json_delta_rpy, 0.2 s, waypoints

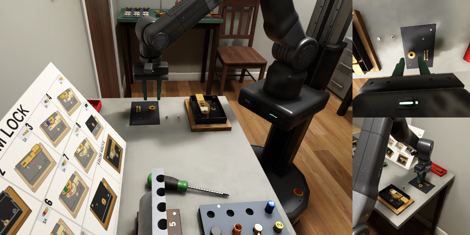R 573 -192 62, 0 0 -100, 86 -51 0, 36. Base. Camera 942 434 489, -50 -65 -58, -81 59 3

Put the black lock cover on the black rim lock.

{"arm": {"position": {"x": -0.1, "y": 0.0, "z": -8.7}}}
